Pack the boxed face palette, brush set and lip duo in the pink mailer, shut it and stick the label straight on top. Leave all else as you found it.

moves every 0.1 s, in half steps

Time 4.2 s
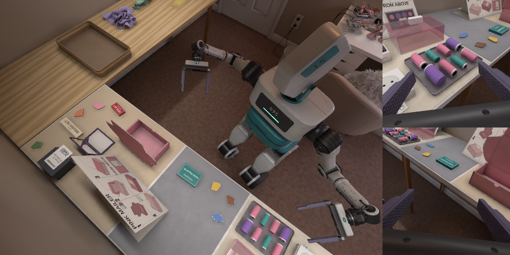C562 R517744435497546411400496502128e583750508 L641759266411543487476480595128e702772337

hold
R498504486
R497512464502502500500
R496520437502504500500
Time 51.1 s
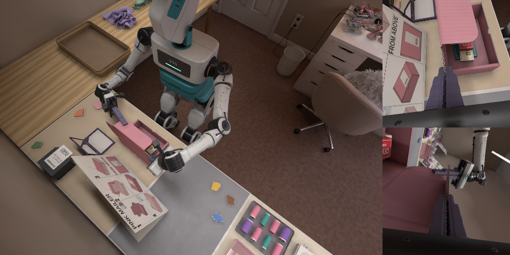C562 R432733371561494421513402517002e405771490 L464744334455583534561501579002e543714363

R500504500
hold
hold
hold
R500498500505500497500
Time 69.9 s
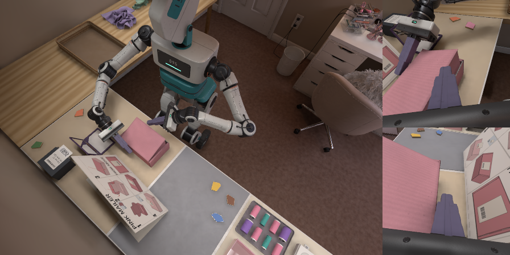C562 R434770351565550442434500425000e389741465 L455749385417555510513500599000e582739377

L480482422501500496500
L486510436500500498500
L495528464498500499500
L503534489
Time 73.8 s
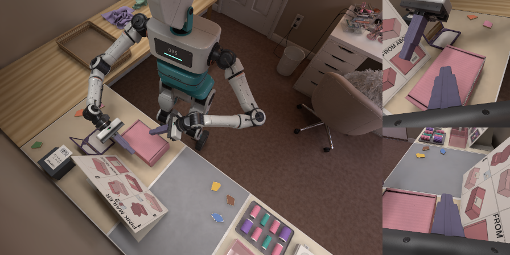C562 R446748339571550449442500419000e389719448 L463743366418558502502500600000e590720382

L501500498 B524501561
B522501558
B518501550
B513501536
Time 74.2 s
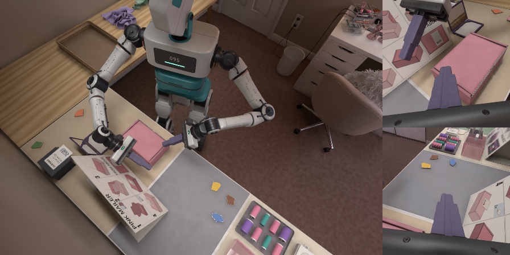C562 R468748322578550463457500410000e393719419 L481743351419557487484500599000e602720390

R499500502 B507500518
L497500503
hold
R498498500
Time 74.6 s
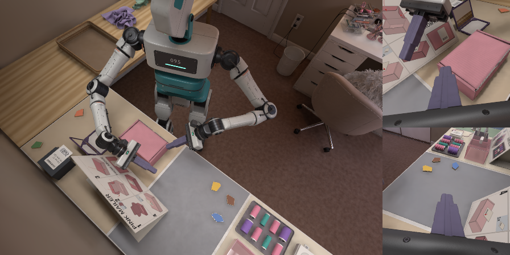C562 R472748320579550465460500408000e394719414 L483743349420557485481500598000e604720392

hold
hold
hold
R497500503500502500510
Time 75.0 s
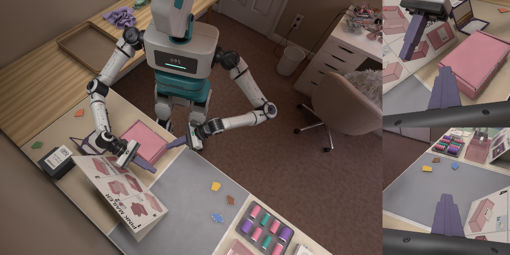C562 R472748320579550465460500408000e393719414 L484743349420557485481500598000e604720392

R483496513505506497506
R463492526510512491500
R444488539515518486500
R432488550518522483500
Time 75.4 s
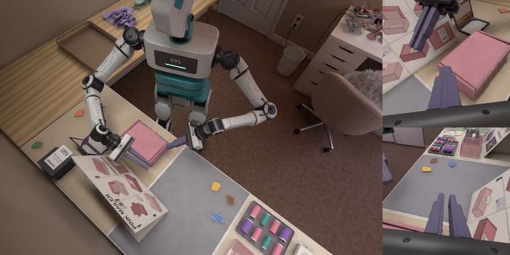C562 R462746326579547460450511414003e386719422 L484743349420557485481500598000e604720392

R427486552518524483500
R427488552520524481508
R424488550520524481500
R424490550520524481500
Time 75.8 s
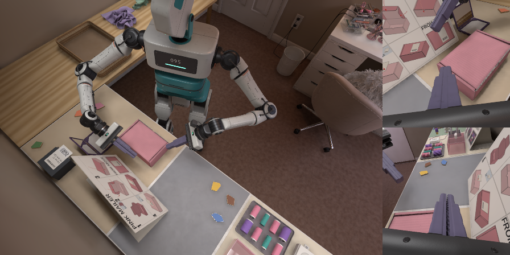C562 R445743338576543452437531429002e373718440 L484743349420557485481500598000e604720392

R424494548517522479500
R421496547517522479500
R421496545517522479500
R423496544517522479507
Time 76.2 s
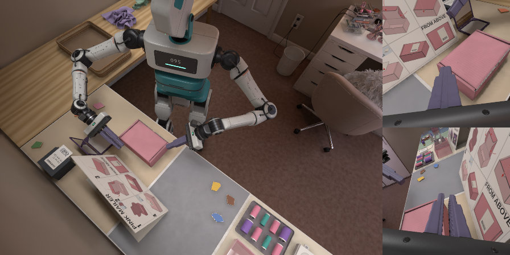C562 R427742348573538444433551446017e366713458 L484743349420557485481500598000e604720392

R423498544517522477500
R420500543517520477500
R420502541517520477500
R419504539516522475500
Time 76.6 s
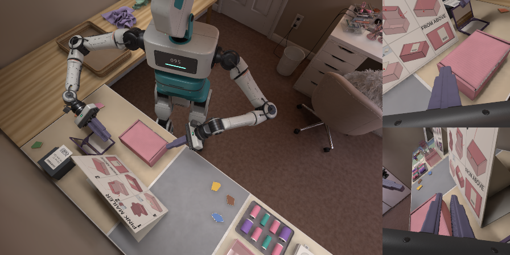C562 R409742358569533436436568466017e362704473 L484743349420557485481500598000e604720392

R421506537516522475500
R422506534514520476500
R422506532514520474500
R420508533514520474506
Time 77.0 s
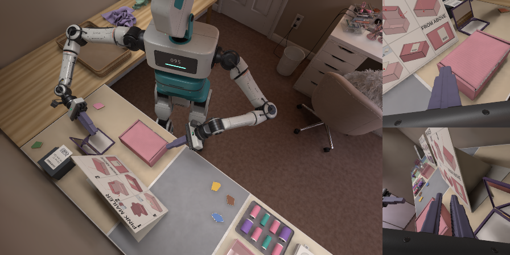C562 R391744366564528429447583484017e361694480 L484743349420557485481500598000e604720392

R421508530514520474500
R422510526513520472500
R423514522513520472500
R424516519512520472500
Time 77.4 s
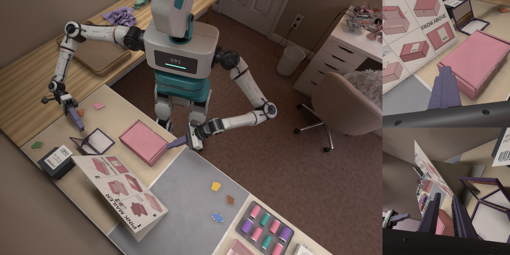C562 R373746371558523422464593501023e361690482 L484743349420557485481500598000e604720392

R428518516512518472500
R429520512511518470507
R431522503511518470500
R434524498511518470500
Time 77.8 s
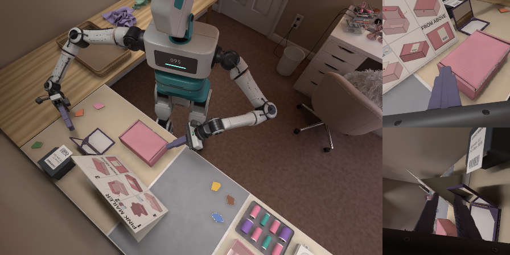C562 R357751374551517416488598512030e362699481 L484743349420557485481500598000e604720392

R439526489509518471500
R445532477507518471500
R457544461508516473500
R473550451507514478500
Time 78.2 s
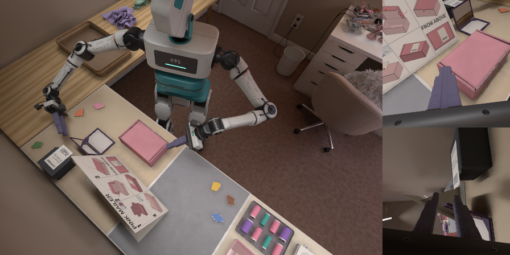C562 R347759367544512411511598519030e365713473 L484743349420558485481500598000e604720392

R494546454503508487500
R508536465
R507520480
hold
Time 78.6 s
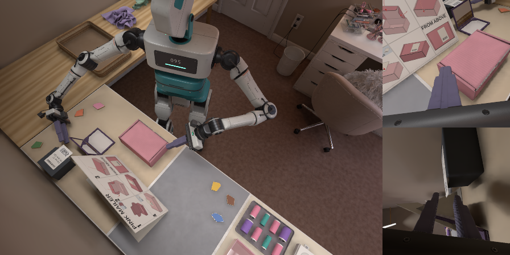C562 R348765361543511410515597519030e369721464 L484743349420557485481500598000e604720392

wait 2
R500500500
hold
R500500502
hold
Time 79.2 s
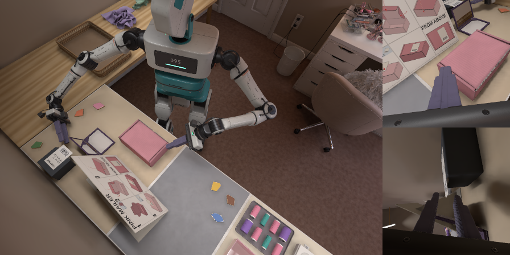C562 R347765361542511410515597519030e369721464 L484743349420557485481500598000e604720392

hold
hold
R509500485500502500500
R515500469
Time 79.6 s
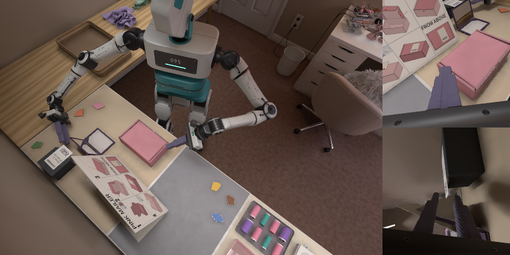C562 R349765359542511410515597519030e369721464 L484743349420557485481500598000e604720392

R516500465
R514498467
R513498472
R509498477
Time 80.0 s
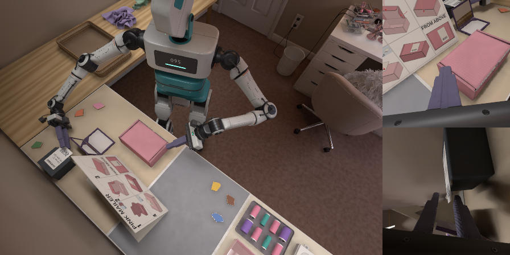C562 R352765352542511410515597519030e370722461 L484743349420557485481500598000e604720392

R505500488
hold
R500500500
R500500500500500500470
hold
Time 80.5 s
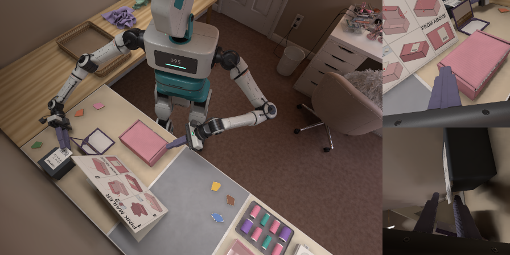C562 R352765351542511410515597519030e370722460 L484743349420557485481500598000e604720392

hold
hold
hold
hold
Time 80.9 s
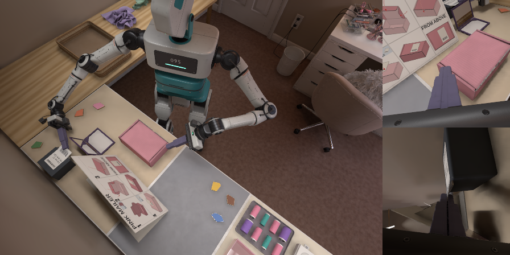C562 R352765351542511410515597519000e370722460 L484743349420557485481500598000e604720392

hold
hold
R500484500e490484511 L482504503500508500500
R498464499 L462506504500516500500
R500450500 L445510504500524500500
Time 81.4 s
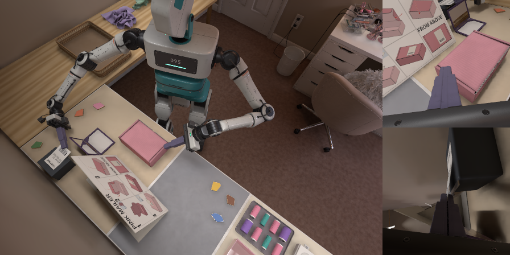C562 R352761351542511410515597519000e368720462 L479744349419557490487500599000e600721389

R501440504 L434512507500530500500
R506426509 L428512508500532500500
R516416514 L428512508500532500500
R533414525 L431512505500532500500
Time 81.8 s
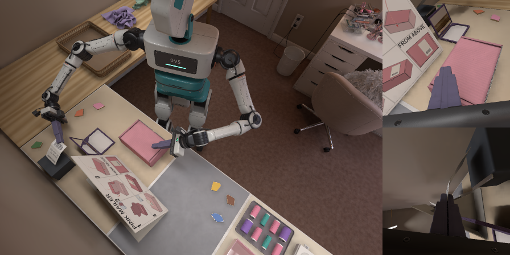C562 R354745353541511410515597519000e364709472 L464747351419557510512500599000e583725380

R550418533 L436510506500530500500
R568432539 L450508505498522500500
R583448543 L466506505498514500500
R593468540 L484502502500508500500
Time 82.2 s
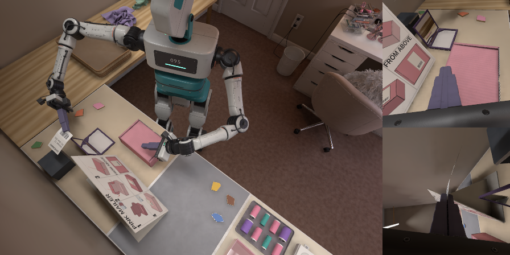C562 R368730361541512410515597519000e361682482 L452748352422557525530500595000e568725375

R597484539e510426514
R596498535e509462518
R599508531e505480511 L500500500
R600520528
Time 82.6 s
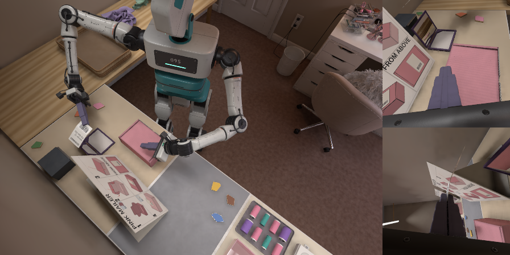C562 R390730369541511409515597519000e363670485 L452748352422557526531500595000e566724375

R599524524
R599528522
R600530520
R599534516
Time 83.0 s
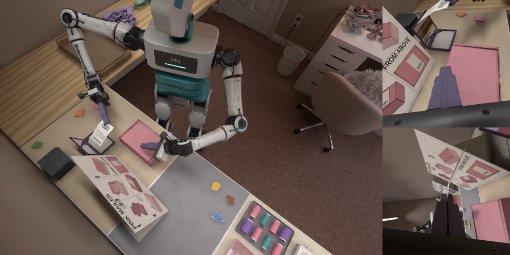C562 R412736374541511409515597519000e362676485 L452748352422557526531500595000e566724375

R599536514
R597538515
R596538513
R596538511
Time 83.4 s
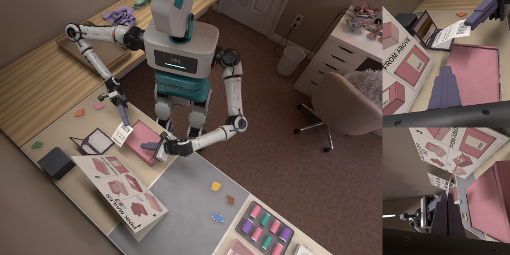C562 R434744377541511410516597519000e362694482 L452748352422557526531500595000e567724375

R591538510
R572530508
R551520506
R525512502
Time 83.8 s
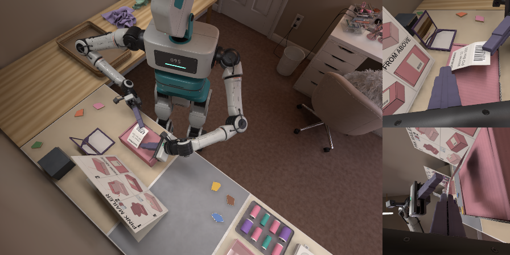C562 R450751379541511410515597519000e366713480 L452748352422557526531500595000e567724375

R506504500
R500500500
hold
hold
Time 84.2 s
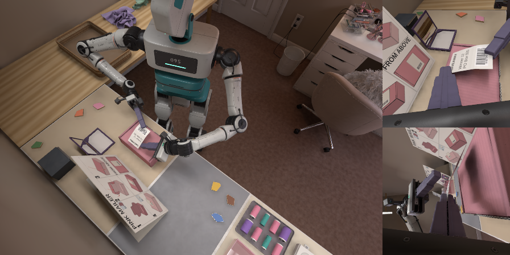C562 R451751379541511410515597519000e367714480 L452748352422557526531500595000e567724375

hold
hold
R498500499 L500500502
hold
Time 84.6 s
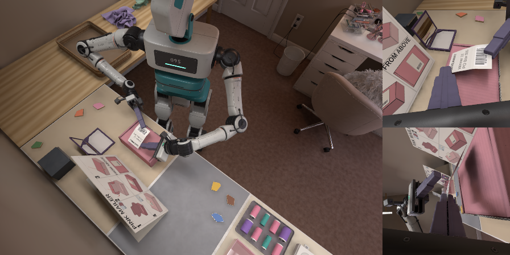C562 R451751379541511410515597519000e366714480 L452748352422557526531500595000e567724375

hold
hold
R500510502
R501518504500502500500
R503522505
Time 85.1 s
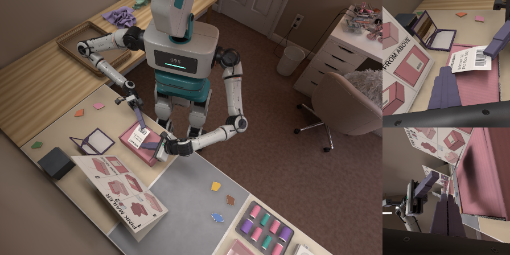C562 R451753379541511409515597519000e367715480 L452749352422557526531500595000e567724375

R504522507500502500500 L497502503
R504520507 L485510514
R506520507 L470520528
R505520505 L455532540
